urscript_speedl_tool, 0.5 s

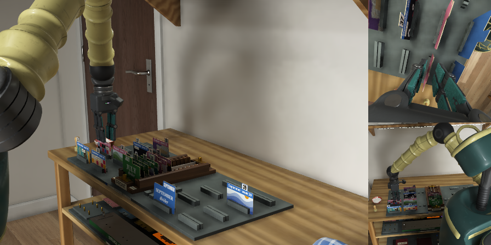R -276 452 1695, 0 100 0, -83 0 -56, 24. Camera 541, 0 24 97, 100 2 0

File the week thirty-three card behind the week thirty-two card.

speedl(in_tool([-0.001, 0.000, 0.005, 0.00, 0.01, 0.00]), a=5)
rq_move(255)
